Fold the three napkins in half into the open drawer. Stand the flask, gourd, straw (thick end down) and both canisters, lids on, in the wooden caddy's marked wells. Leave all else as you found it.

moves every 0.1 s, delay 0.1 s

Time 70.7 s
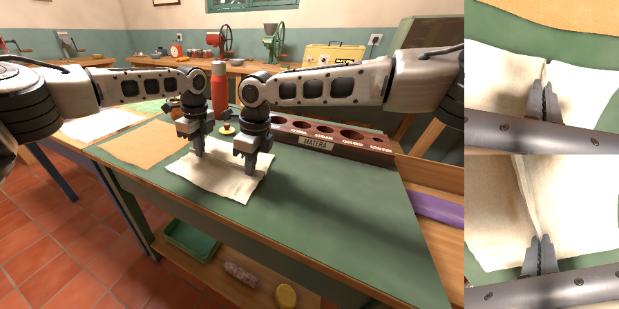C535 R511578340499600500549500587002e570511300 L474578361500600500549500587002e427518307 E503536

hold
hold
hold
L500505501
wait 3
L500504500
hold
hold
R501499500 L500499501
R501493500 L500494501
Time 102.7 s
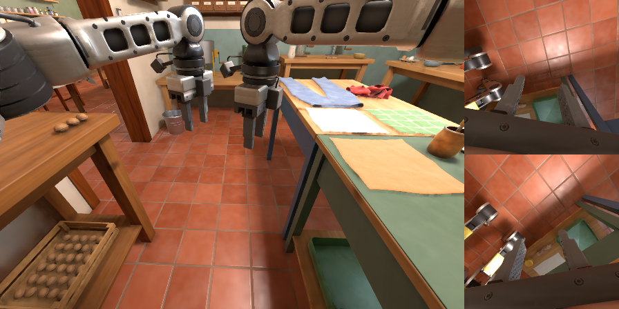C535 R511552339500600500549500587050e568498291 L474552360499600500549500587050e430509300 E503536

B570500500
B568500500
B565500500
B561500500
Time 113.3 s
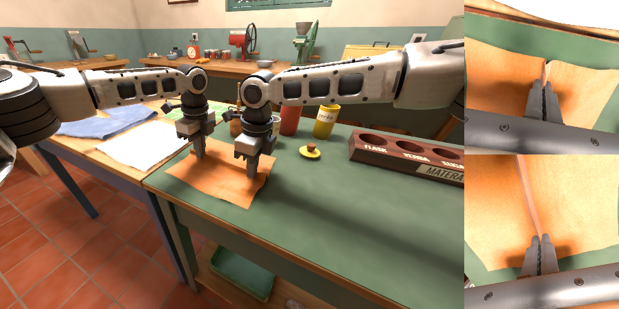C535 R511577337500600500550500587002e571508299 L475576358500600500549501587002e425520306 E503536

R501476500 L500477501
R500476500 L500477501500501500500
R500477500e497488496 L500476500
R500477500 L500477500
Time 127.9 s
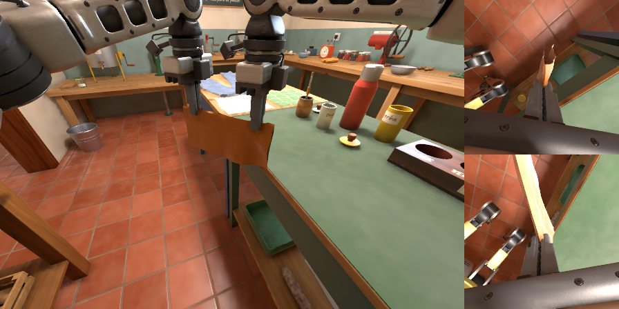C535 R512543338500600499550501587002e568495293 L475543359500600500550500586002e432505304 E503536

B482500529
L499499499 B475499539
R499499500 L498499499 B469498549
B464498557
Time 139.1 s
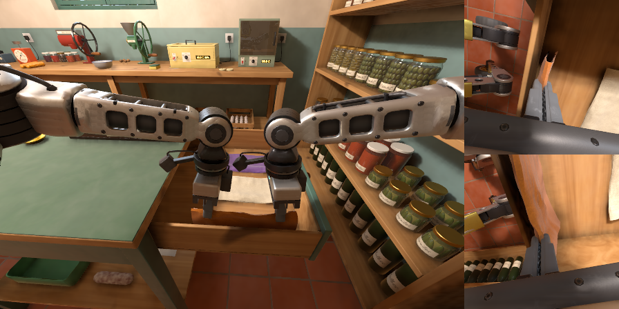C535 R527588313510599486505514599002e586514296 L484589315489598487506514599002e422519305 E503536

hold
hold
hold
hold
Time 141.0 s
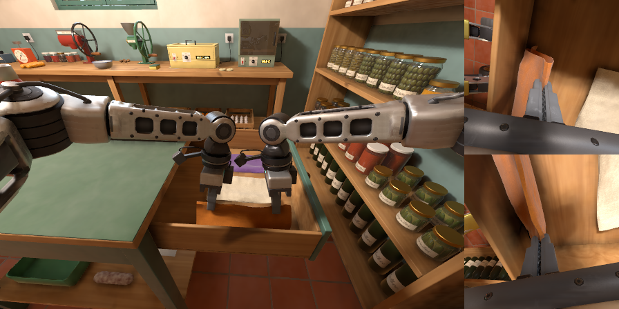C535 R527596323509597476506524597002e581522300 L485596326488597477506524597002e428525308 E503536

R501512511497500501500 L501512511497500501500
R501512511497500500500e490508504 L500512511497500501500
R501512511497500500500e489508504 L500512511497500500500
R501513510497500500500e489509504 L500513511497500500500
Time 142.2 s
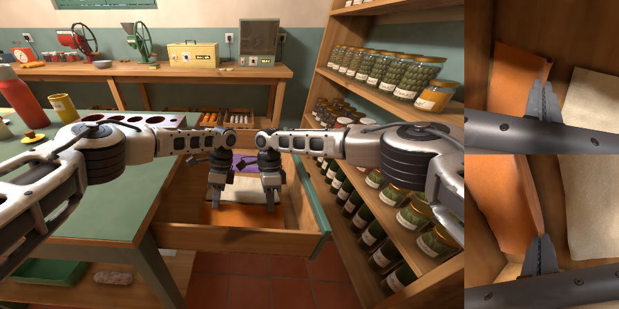C535 R528612336508592462506537593002e567537304 L486612339488593464505536593002e443540310 E503536

L500501501
hold
R501501500
R501501500500500500520 L500500500500500500520
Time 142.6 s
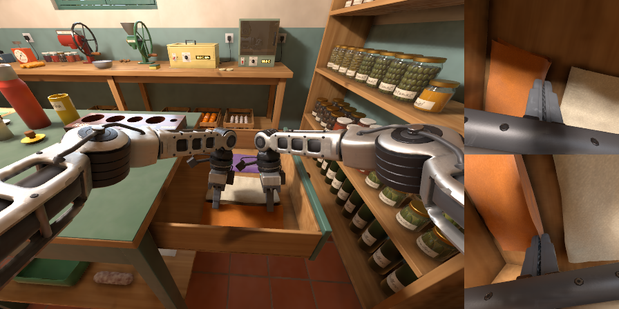C535 R528613337508592462506537593002e566538304 L486613339488592464505537593002e444541310 E503536

hold
hold
hold
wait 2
R499499501
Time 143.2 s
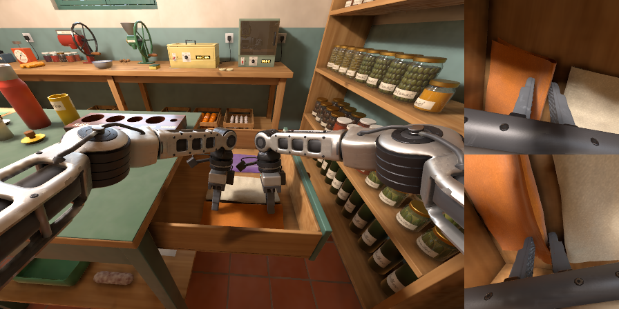C535 R528613337508592462506537593022e566538304 L485613339488592464505537593022e444541310 E503536

R500496505502500500500 L501496504502500500500
R500492509505499500500 L501492509505500500500
R501491512507499499500 L501491512507501500500
R501492513508500499500 L501493513508500500500
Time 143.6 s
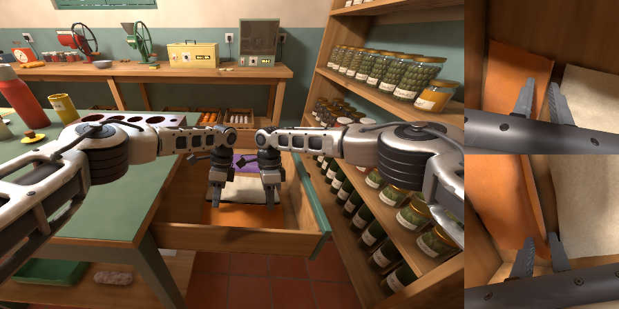C535 R528611339508594467505533594022e566536304 L486611342488594468505533594022e444540310 E503536

R501495513509500499500 L501495513509500500500e498490501
R501495513510500500500 L501495513509500499500e495489500
R500493510508500500500 L500493510508500499500
R500491507506500499500 L500491507506500500500
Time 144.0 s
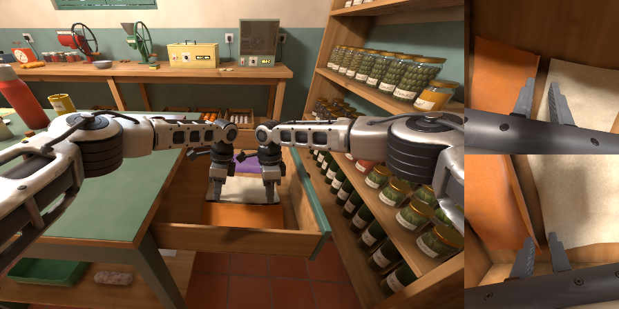C535 R529608345509597480506520598022e568533304 L486608347488597480506520598022e443536310 E503536

R500488504505500500500 L501488504505500500500
R501486502504500500500 L501487502504500500500
R500486501504500500500e505486498 L500486501504500500500
R500485500503500500500 L500485500503500499500
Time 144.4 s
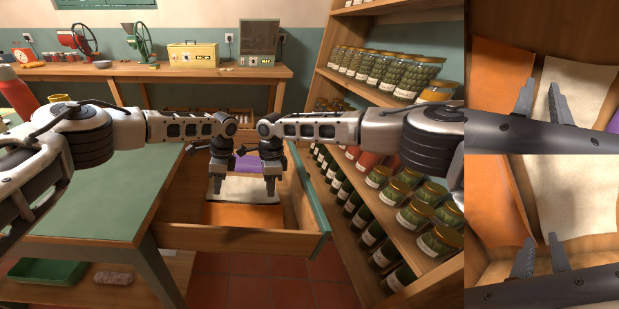C535 R529603346510599486506513599022e570529304 L486603349488599488506513599022e440532310 E503536

R500482498503500500500 L500481499503500499500
R500478496502500501500 L500477496502500498500
R500471495502500502500 L500471494502500498500e489481497
R500467494503500502500 L499467493502500498500e488479496
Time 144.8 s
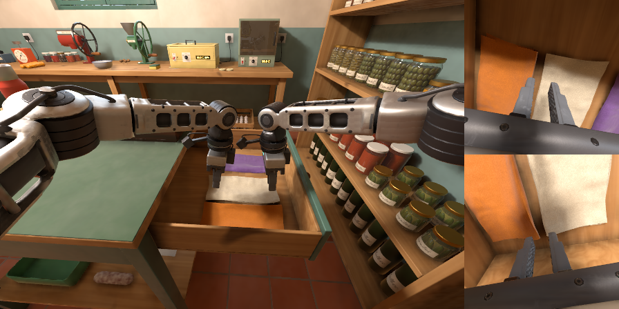C535 R529595345509599491506509599022e574523302 L486594348490599492506509599022e436527309 E503536

R499463492503500502500 L499463493503500497500e486479495
R499461492503500503500 L499462492503500497500e485478493
R499461492503500503500 L500462492503500497500
R500463492503500502500e510480489 L500463493503500497500
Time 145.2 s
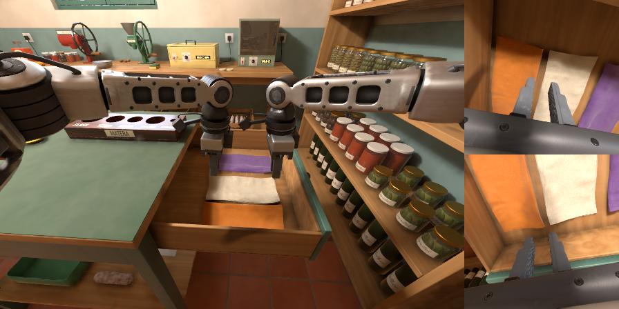C535 R528578342505600496505504600022e579514299 L486578345494600497506504600022e430517307 E503536

R499469493503500502500e507482491 L499469494502500497500
R499477495502501502500 L500476495501500498500
R500488498 L500487497
R500496499500500500500 L500496499500500500500
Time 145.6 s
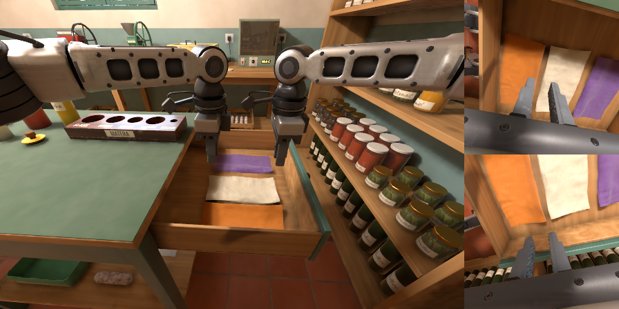C535 R528566340502600500506500600022e583507295 L486566342498600500506500600022e426511304 E503536

R500500500
hold
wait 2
R500498500 L500499500
R500493500e500493500 L500494500e501492500
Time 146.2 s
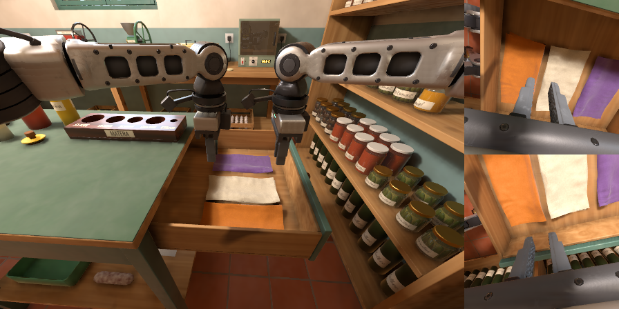C535 R528566340502600500506500600022e583507294 L486566342498600500506500600022e426510304 E503536

R500486500e500485500 L500486500e500484500
R500479500e500479500 L500479500e500479500
R500475500e500477499 L500475500e500477500
R500474500e500476499 L500473500e501476499
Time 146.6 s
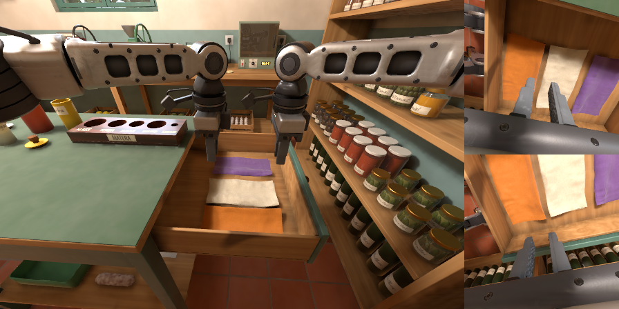C535 R528565340502600500506500600022e583507294 L486565342498600500506500600022e426510304 E503536

R500475500e500478499 L500475500e501478499
R500480500e500481500 L500480500e500481500
R500482501e500481500 L500482500e500481500
R500482500e500481500 L500482500e500481500
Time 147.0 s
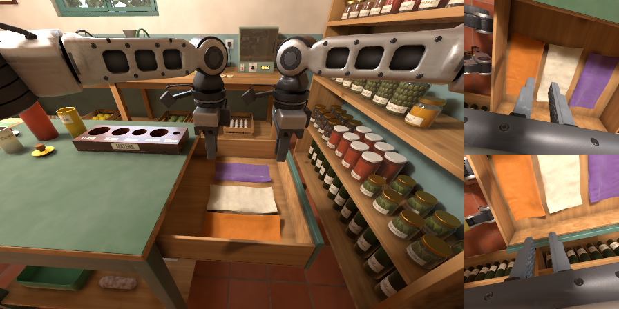C535 R528564340502600500506500600022e583506294 L486563342498600500506500600022e426509304 E503536

R500482500e500481500 L500482500e500482500
R500482500e500481500 L500482500e500482500
R500481500e500481500 L500481500e500481500
R500482500e500482500 L500482500e500481500
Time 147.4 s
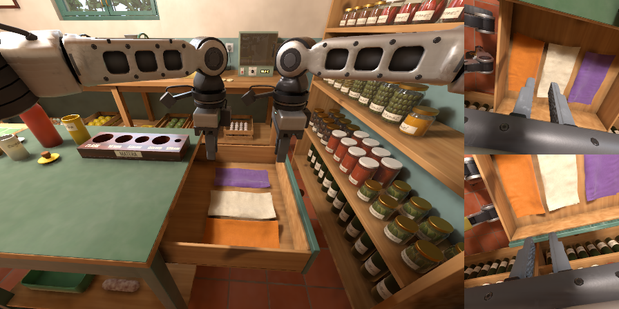C535 R528564340502600500506500600022e583506294 L486564342498600500506500600022e426509304 E503536

R500487500e501484501 L500487500e500483501
R500494500e501490501 L500494500e500490501
hold
hold
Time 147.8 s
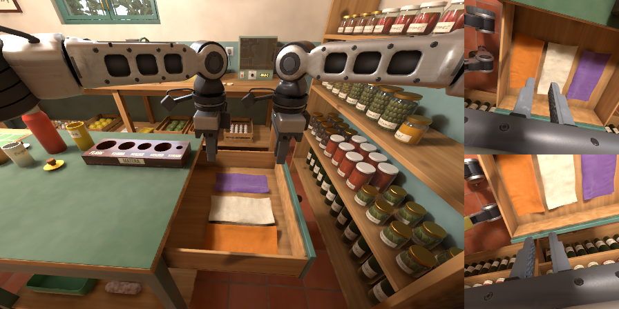C535 R528566340502600500506500600022e583507294 L486566342498600500506500600022e426510304 E503535

hold
hold
hold
B500500502
B500500507
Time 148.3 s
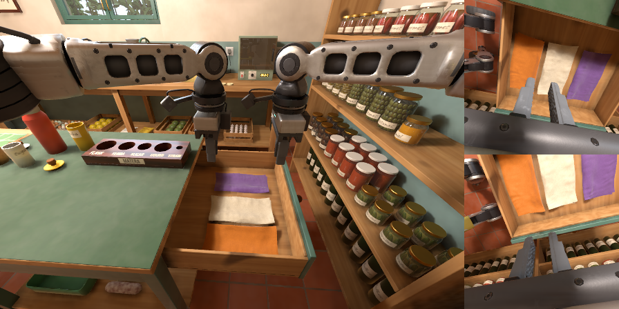C535 R528566340502600500506500600022e583507294 L486566342498600500506500600022e426510304 E503536

B500500514
L500500500 B500500520
B500500526
B500500531
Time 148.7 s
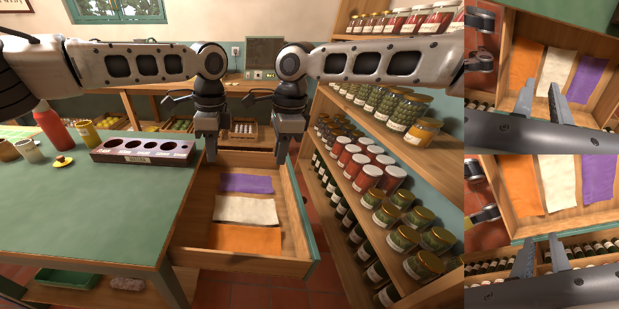C535 R528566340502600500506500600022e583507294 L486566342498600500506500600022e426510304 E503536

R499500500 L499500500 B500500537
B500500542
B500500547
B500500552
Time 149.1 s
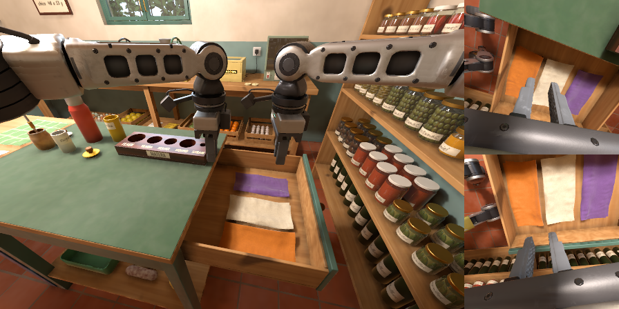C535 R528566340502600500506500600022e583507294 L486566342498600500506500600022e426510304 E503536

B500500557
R499500500 B500500562
B500500565
R499500500500499500500 L499500500500499500500 B500500569
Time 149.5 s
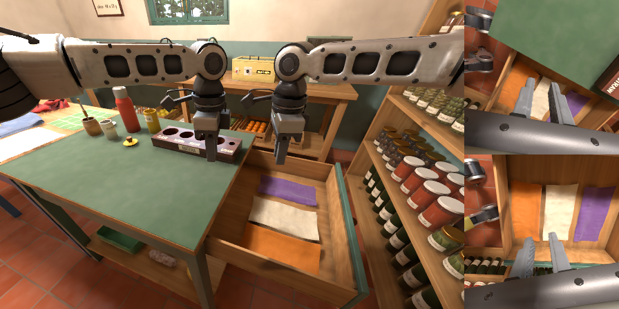C535 R528566340502600500506500600022e583507294 L486566342498600500506500600022e426510304 E503536

B500500572
B500500576
B500500578
B500500581
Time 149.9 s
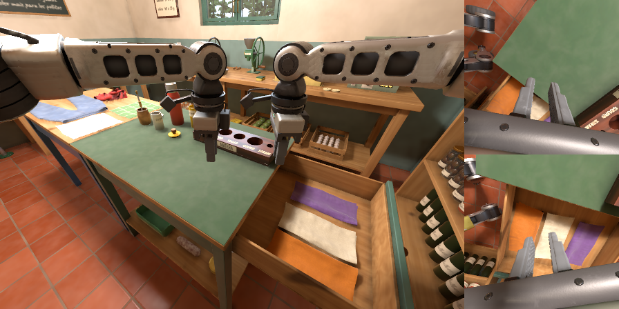C535 R528566340502600499505500600022e583507294 L485566342498600500505500600022e426510304 E503536

B500500582
B500500584
B500500585
B500500586
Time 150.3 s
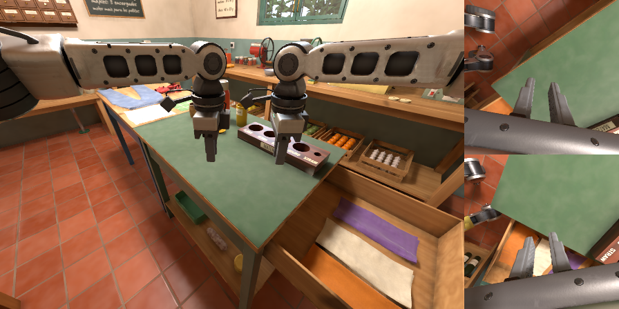C535 R528566340502600499505500600022e583507294 L485566342498600500505500600022e426510304 E503536

B500500586
B500500585
B500500585
B500500584
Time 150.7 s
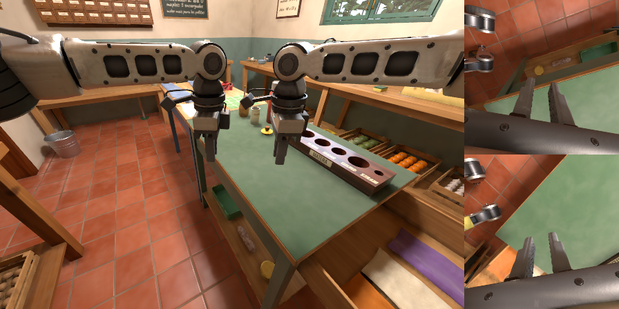C535 R528566340502600499505500600022e583507294 L485566342498600500505500600022e426510304 E503536

B500500582
B500500580
B500500578
B500500576
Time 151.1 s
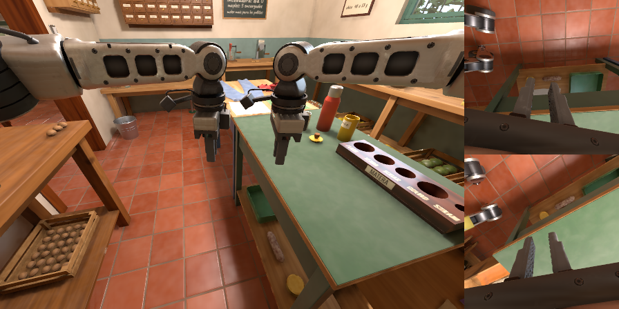C535 R528566340502600499505500600022e583507295 L485566342498600500505500600022e426510304 E503536

B500500573
B500500569
B500500565
B500500561
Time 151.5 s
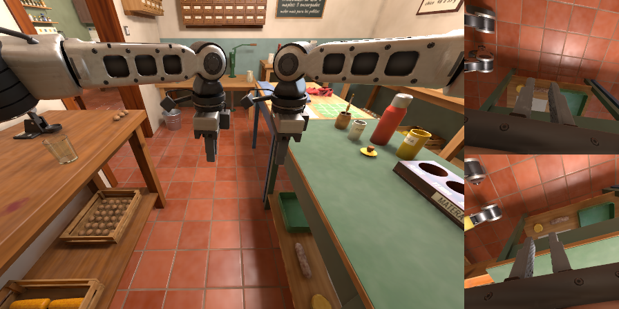C535 R528566340502600499505500600022e583507294 L486566342498600500505500600022e426510304 E503536

B500500557
R501500500 B500500552
B500500547
L501500500 B500500542
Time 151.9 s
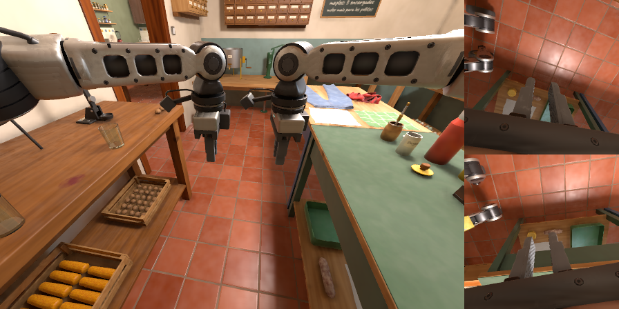C535 R528566340502600500505500600022e583507294 L486566342498600500505500600022e426510304 E503536

B500500537
B500500532
B500500526
B500500520
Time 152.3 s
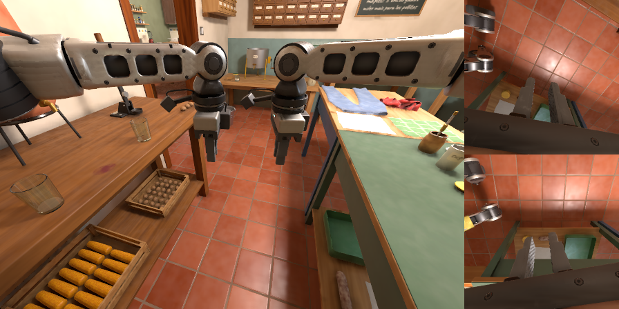C535 R528566340502600500505500600022e583507294 L486566342498600500505500600022e426510304 E503536

R501500500 L501500500 B500500514
R501500500500501500500 L501500500500501500500 B500500508
B501500502
B506500497
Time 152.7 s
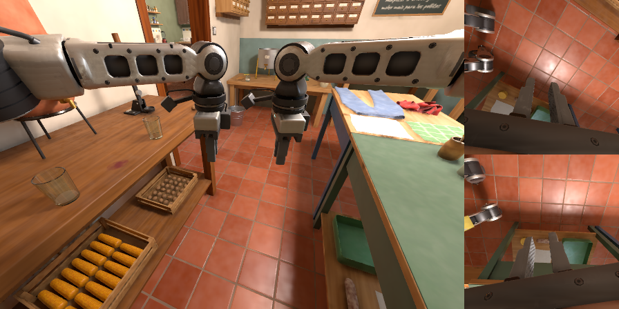C535 R528566340502600500506500600022e583507294 L486566342498600500506500600022e426510304 E503536

B513500493
B522500489
B530500486
B537499483
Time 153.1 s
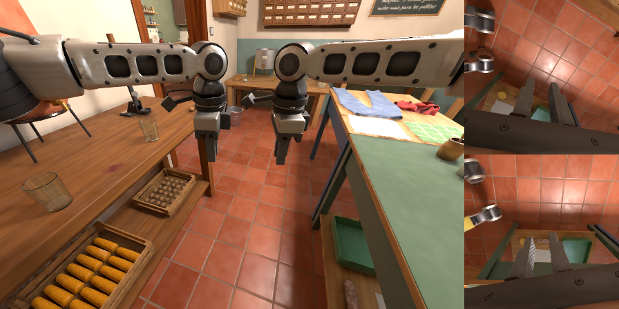C535 R528566340502600500506500600022e583507295 L486566342498600500506500600022e426510304 E503536

B544499479
R501500500 L501500500 B550499476
B556499473
B560498471
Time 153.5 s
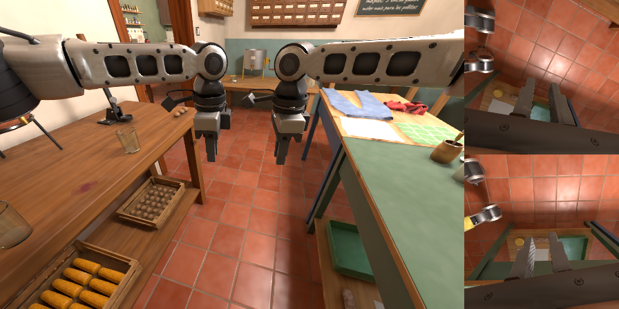C535 R528566340502600500506500600022e583507294 L486565342498600500506500600022e426510304 E503536

L501500501 B564498469
B567498468
B570498467
B571498466
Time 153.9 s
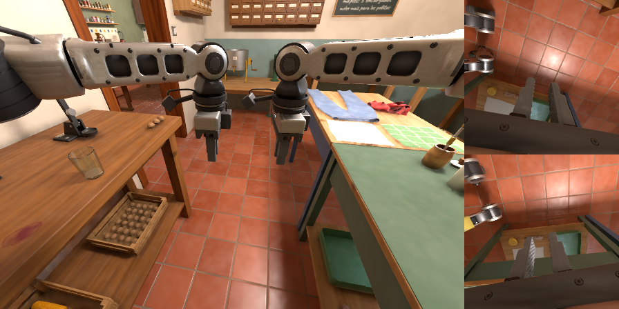C535 R528566340502600500506500600022e583507294 L486565342498600500506500600022e426510304 E503536

B571498466
R501500500 B571498466
B569498467
B567498468
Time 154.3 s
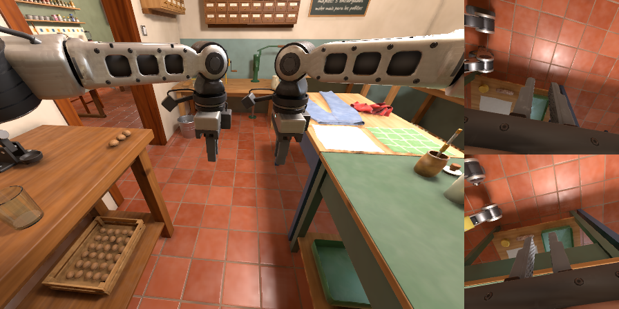C535 R528566340502600500506500600022e583507294 L486565342498600500506500600022e426510304 E503536

B564498469
B560498471
B554498474
B549499477
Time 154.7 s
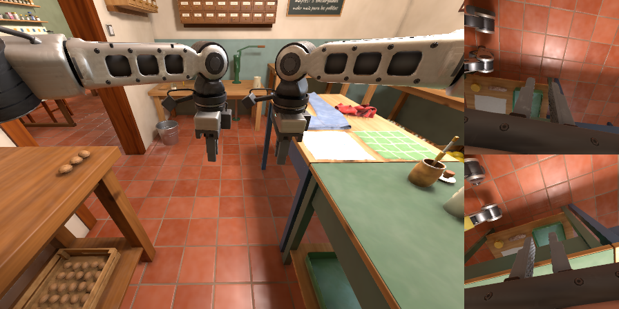C535 R529566340502600499506500600022e583507294 L486566342498600500506501600022e426510304 E503536

B543499480
R499500500 B536500483
L499500499 B528500486
B521500490
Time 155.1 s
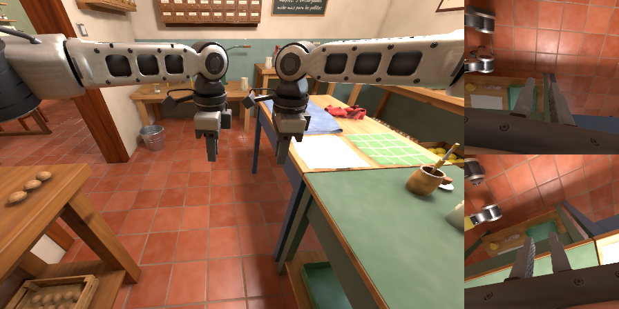C535 R528566340502600499506501600022e583507294 L486566342498600499506501600022e426510304 E503536

B513500494
B505500497
L500499499 B500500497
B499500493
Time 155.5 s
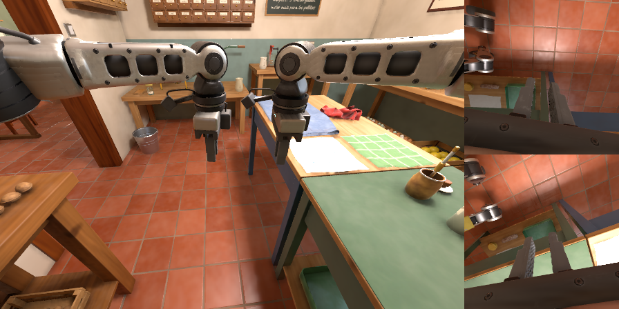C535 R528566340502600499506501600022e583507294 L486566342498600500506501600022e426510304 E503536

B500500487
B501500481
R500500500 B501500476
L501500500 B500500472
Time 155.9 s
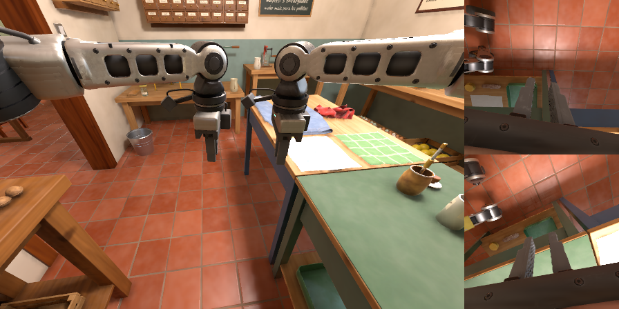C535 R528566340502600500506500600022e583507294 L486565342498600500506500600022e426510304 E503536

B500500467
R501500500 B500500461
R501500500 B500500456
B500500452
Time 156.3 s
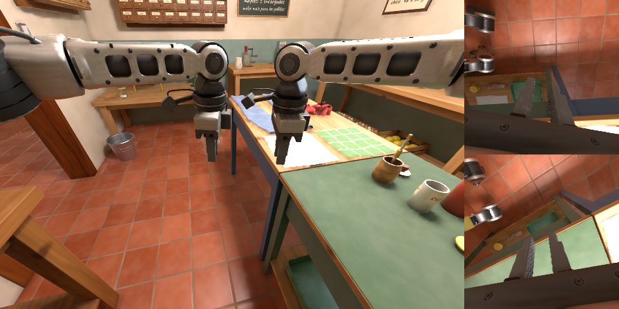C535 R528566340502600500506500600022e583507294 L486565342498600500506500600022e426510304 E503536

B500500448
B500500444
L501500500 B500500440
B500500436
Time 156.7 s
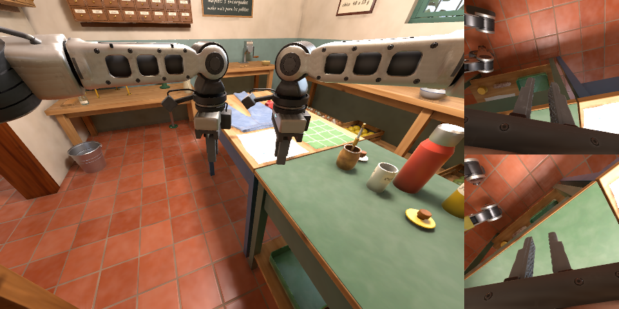C535 R529566340502600500506500600022e583507294 L486566342498600500506500600022e426510304 E503536

R501500500 B500500432
B500500429
B500500426
B500500423
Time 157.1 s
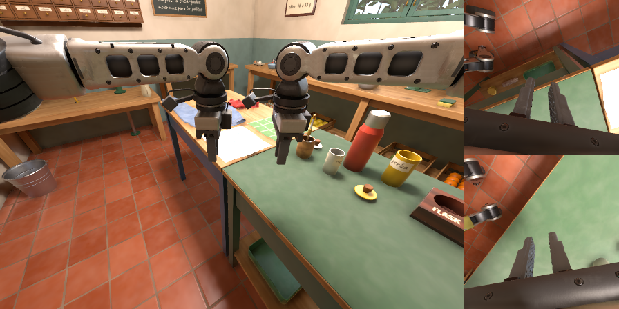C535 R529566340502600500506500600022e583507294 L486566342498600500506501600022e426510304 E503536

B500500421
B500500419
B500500418
B500500416
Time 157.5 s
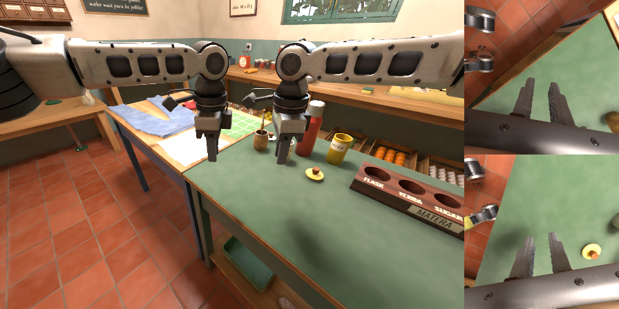C535 R529566340502600500506500600022e583507294 L486566342498600500506501600022e426510304 E503536

B500500415
B500500414
B500500414
R500500499 B500500413
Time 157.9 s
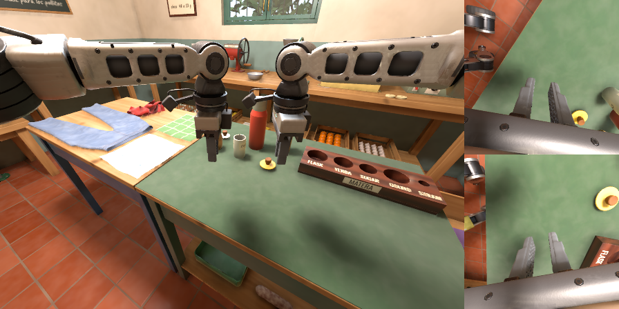C535 R529566340502600500506500600022e583507294 L486566342498600500506501600022e426510304 E503536

B500500414
B500500414
B500500415
B500500417
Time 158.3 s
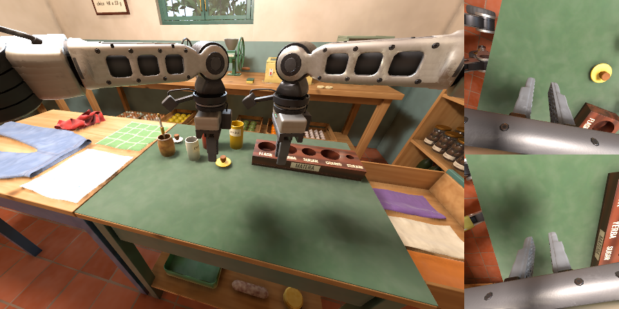C535 R529566339502600500506500600022e584507294 L486566342498600500506501600022e426510304 E503536

B500500419
L500500500 B500500420
B500500422
B500500425
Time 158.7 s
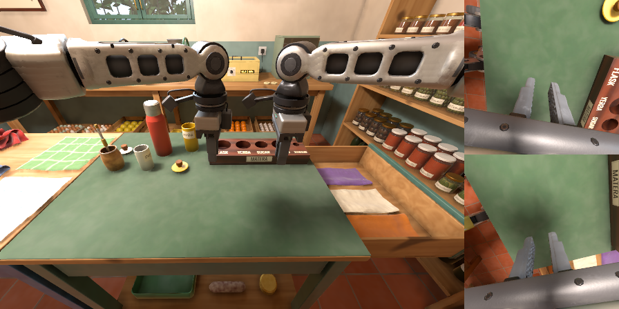C535 R529566339502600500506500600022e584507294 L486566342498600500506501600022e426510304 E503536

B500500428
B500500430
B500500434
B500500438
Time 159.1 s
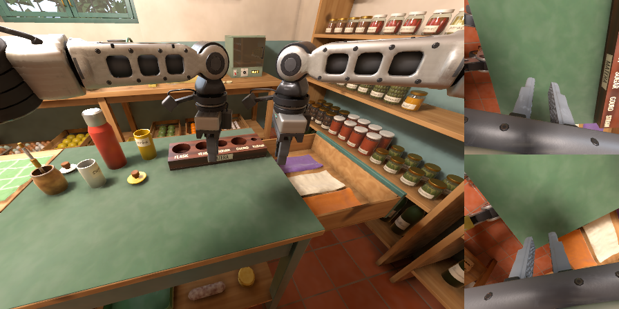C535 R529566339502600500506500600022e584507294 L486566342498600500506501600022e426510304 E503536

B500500442
B500500445
B500500450
R499500501 L499500500 B500500454
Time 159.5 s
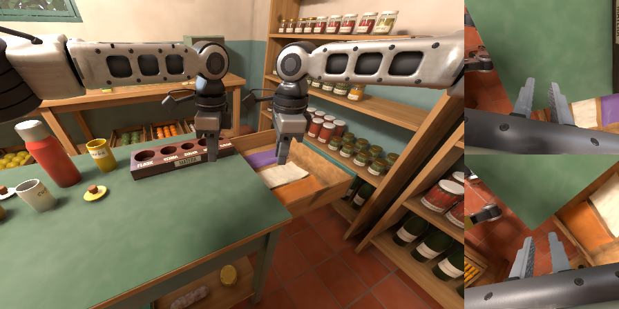C535 R529566339502600500506500600022e583507294 L486566342498600500506500600022e426510304 E503536

B500500459
B500500464
B500500469
B500500474
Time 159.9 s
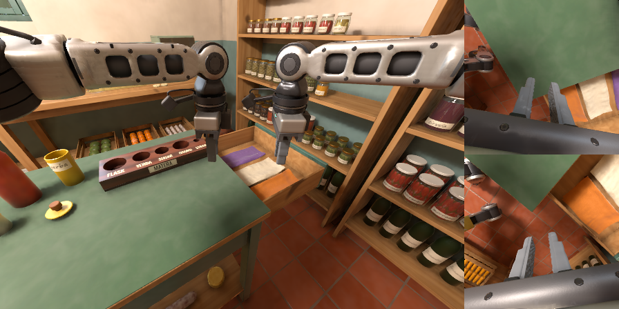C535 R529566340502600500506500600022e583507294 L486566342498600500506500600022e426510304 E503536

B500500479
B500500484
R499500500 L499500500 B500500490
B500500495
